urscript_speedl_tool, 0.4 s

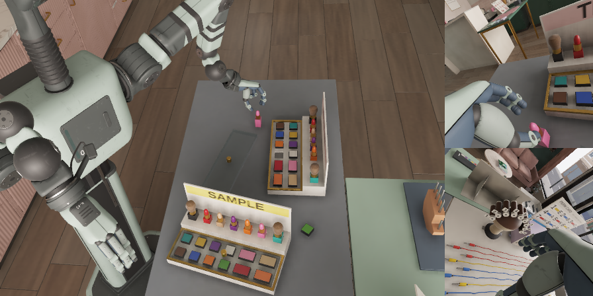R -266 671 419, 0 100 0, 75 0 -66, 81, tips 13 -10 103, 18 89 104, 3 90 105, -11 90 102. L 12 1024 1160, 22 93 -30, -81 0 -59, 35, tips 12 -15 104, 20 -63 105, 5 -63 105, -8 -34 55. Base. Camera 1120, -8 72 69, 99 10 0

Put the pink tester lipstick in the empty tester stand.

speedl(in_tool([0.000, 0.000, 0.000, 0.00, 0.00, 0.00]), a=5) # right
rq_move(0) # right
set_thumb([0.000, 0.000, 0.000]) # right
set_index([0.000, 0.000, 0.000]) # right
set_middle([0.000, 0.000, 0.000]) # right
set_ring([0.000, 0.000, 0.000]) # right
speedl(in_tool([-0.024, -0.001, 0.063, -0.01, 0.00, 0.02]), a=5) # left
rq_move(160) # left
set_thumb([0.000, -0.001, 0.000]) # left
set_index([0.000, 0.003, 0.000]) # left
set_middle([0.000, 0.001, 0.000]) # left
set_ring([0.000, 0.000, 0.000]) # left
set_base([0.000, 0.000, 0.000])
